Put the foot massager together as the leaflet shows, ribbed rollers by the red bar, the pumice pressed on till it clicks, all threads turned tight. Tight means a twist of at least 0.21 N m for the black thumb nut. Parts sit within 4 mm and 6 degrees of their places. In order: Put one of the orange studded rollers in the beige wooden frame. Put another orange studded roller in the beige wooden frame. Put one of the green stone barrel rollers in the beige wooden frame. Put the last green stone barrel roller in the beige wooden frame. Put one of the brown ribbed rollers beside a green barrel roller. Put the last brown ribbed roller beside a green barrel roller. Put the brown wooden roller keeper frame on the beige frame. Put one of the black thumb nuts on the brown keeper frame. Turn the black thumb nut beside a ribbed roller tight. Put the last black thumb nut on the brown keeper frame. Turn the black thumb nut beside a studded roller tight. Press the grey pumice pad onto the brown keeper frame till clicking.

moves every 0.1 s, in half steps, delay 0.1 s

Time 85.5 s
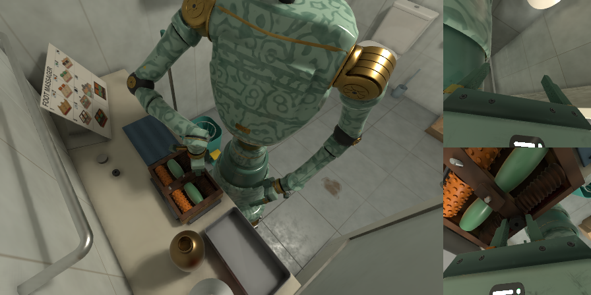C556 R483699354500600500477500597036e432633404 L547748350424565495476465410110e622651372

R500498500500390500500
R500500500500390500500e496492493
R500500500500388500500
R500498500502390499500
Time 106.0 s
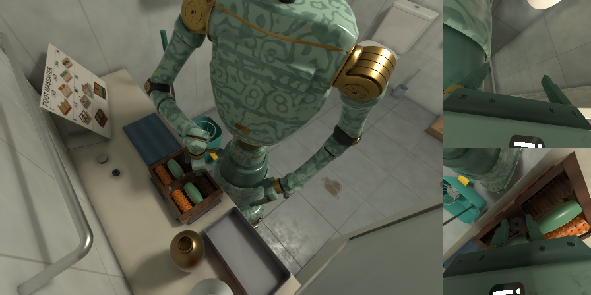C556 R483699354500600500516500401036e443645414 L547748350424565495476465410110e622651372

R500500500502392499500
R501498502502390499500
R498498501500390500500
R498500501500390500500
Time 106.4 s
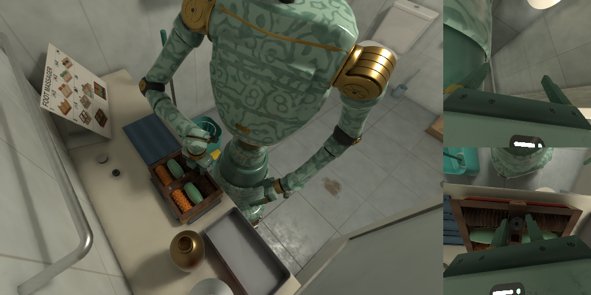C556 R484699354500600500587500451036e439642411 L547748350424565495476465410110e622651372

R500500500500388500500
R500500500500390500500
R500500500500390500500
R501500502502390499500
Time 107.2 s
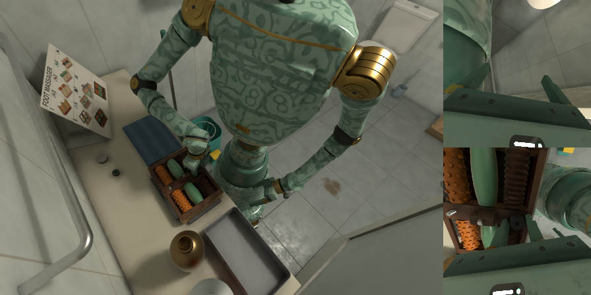C556 R484699354500600500554500584036e433636406 L547748350424565495476465410110e622651372

R498498501500392500500
R501500502500390500500
R501500502500390500500
R500500500500390500500
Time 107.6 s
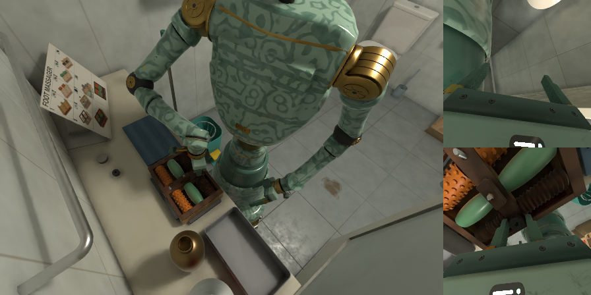C556 R483699354500600500476500597036e431633403 L547748350424565495476465410110e622651372

R500498500500390500500
R500498500500390500500e496490491
R500500500502392499500
R500500500502390499500
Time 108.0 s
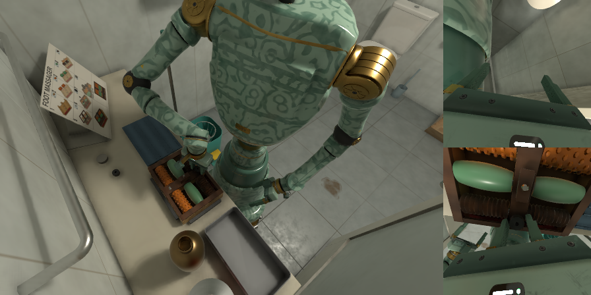C556 R484699354500600500409500541036e430630401 L547748350424565495476465410110e622651372

R500500500500388500500
R500500500500390500500
R500500500500392500500
R500498500500390500500
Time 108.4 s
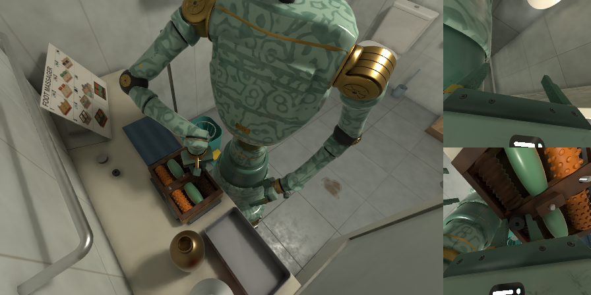C556 R484700354500600500404500472036e429627398 L547748350424565495476465410110e621651372

R500498500502398499500e496492493
R500500500502434499500
hold
hold
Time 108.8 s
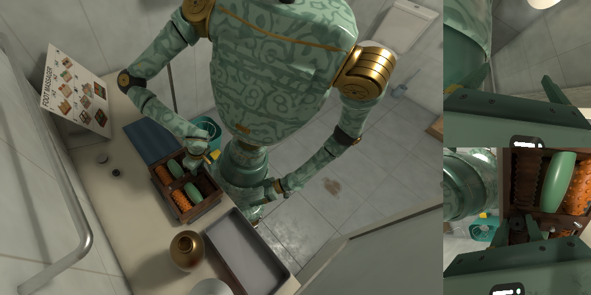C556 R484700354500600500444500417036e428625396 L547748350424565495476465410110e622652372

R500498500500500500479
hold
hold
hold
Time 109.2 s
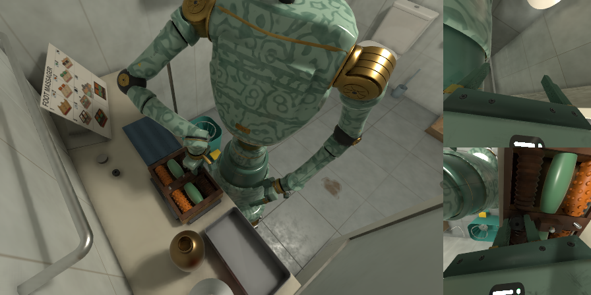C556 R484699354500600500445500417029e428625396 L547748350424565495476465410110e622651372

R500500500500508500500
R500500500500542500500
R500500500500580500500
R500500500498600501500
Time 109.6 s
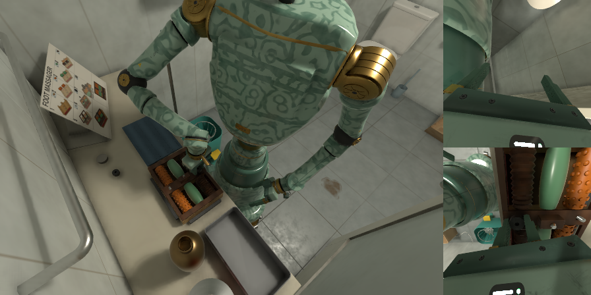C556 R484699354500600500429500430029e428625396 L547748350424565495476465410110e622651372

R500500500498604501500
R500500500498602501500
R500500500498604501500
R500500500498602501500
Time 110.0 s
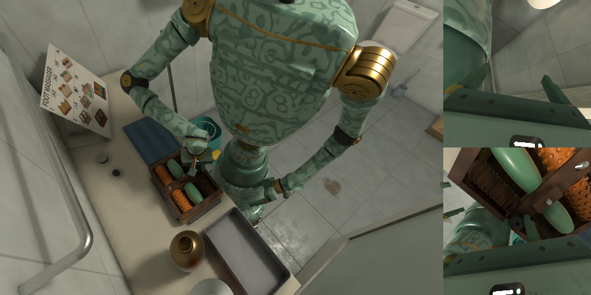C556 R484699354501600500400501498029e429628399 L547748350424565495476465410110e622651372

R500498500498602501500
R500498500499602503500
R500498500501602502500
R500498500500604500500
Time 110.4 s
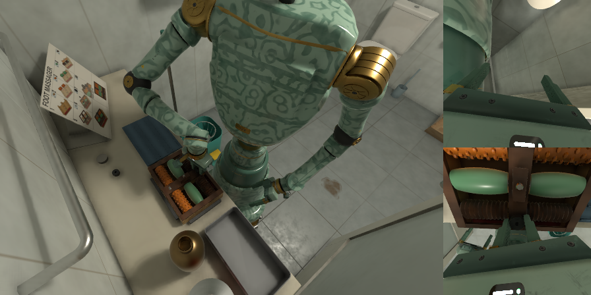C556 R484700354500600500426500567029e430630401 L547748350424565495476465410110e622651372

R500498500500602500500
R498498501500602500500
R498498501500604500500e512516514
R498498501500604500500
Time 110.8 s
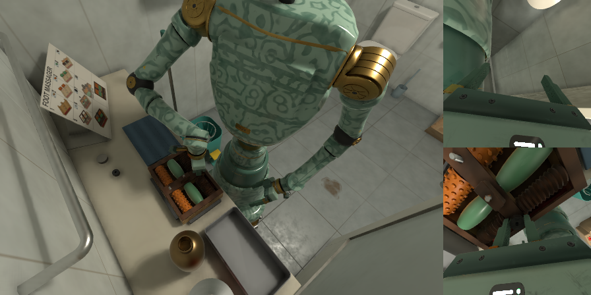C556 R484700354500600500492500600029e432633403 L547748350424565495476465410110e622651372

R498498501500604500500
R498498501500604500500
R498498501501604502500
R498498501501604502500
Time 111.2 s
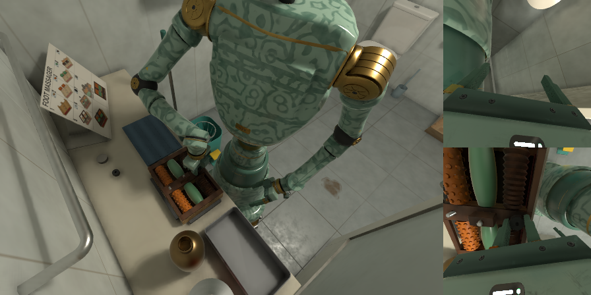C556 R484700354500600500564500577029e434636406 L547748350424565495476465410110e622651372

R500498500500600500500
R500498500498590501500
R500498500498580501500
R500498500500576500500
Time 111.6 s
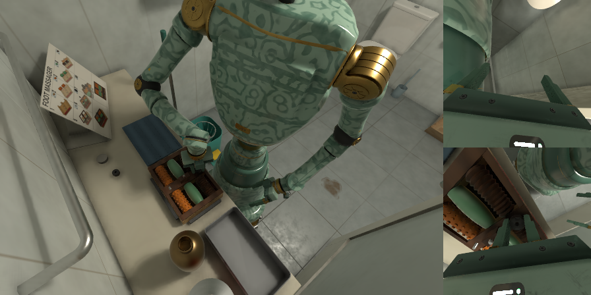C556 R483700354500600500598500519029e436639408 L547748350424565495476465410110e622651372

R500498500500574500500
R500498500500574500500
R501498502500568500500
R501498502500544500500
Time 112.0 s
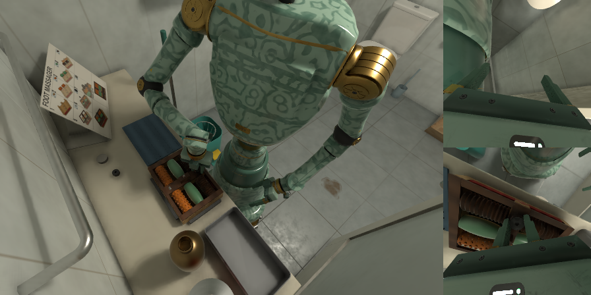C556 R483700354500600500596500473028e438641410 L547748350424565495476465410110e622651372

R501498502500518500500
hold
R500498500500504500500
hold
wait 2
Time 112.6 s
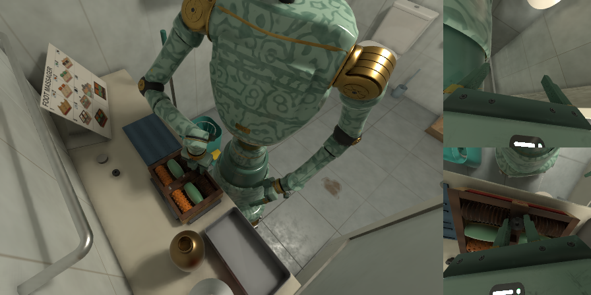C556 R483700354500600500590500455028e438641410 L547748350424565495476465410110e622651372

R500496500
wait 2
R500496500500536500500
R500496500500566500500
R500496500500554500500
hold
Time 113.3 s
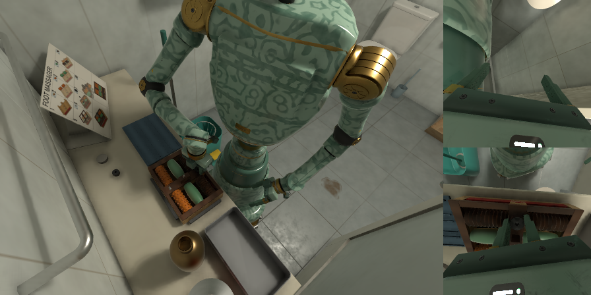C556 R483700354500600500581500442029e439642411 L547748350424565495476465410110e622651372

hold
hold
R501498502500522500500
R501498502500538500500
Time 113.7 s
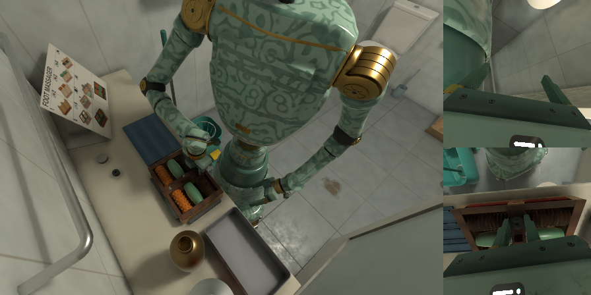C556 R483699354500600500571500430029e439642411 L547748350424565495476465410110e622651372

R500498500500528500500
hold
hold
R500498500498532501500
